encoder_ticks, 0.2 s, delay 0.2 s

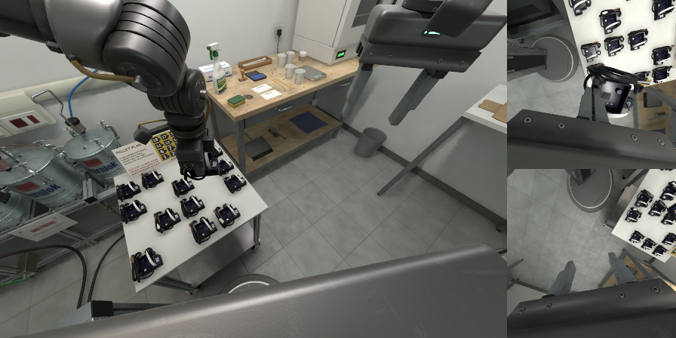R joints 162 35 -114 126 -73 59 -158, 330 -239 1308, 0 0 -100, 42 91 0, 62. L joints 126 9 -108 117 -67 27 104, 420 79 1116, 1 8 -100, 100 -5 0, 2. Torso joints 773. Base. Head -10 51. Camera 125 -13 1463, 62 -10 -78, -17 -99 0
3895,2446,756,3482,1216,2718,254,62,3485,2147,821,3382,1280,2361,3237,2,773,0,0,2048,1940,2631

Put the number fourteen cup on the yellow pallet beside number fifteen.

3896,2445,757,3481,1217,2719,255,62,3487,2148,821,3382,1280,2362,3236,0,773,0,0,2191,1939,2631
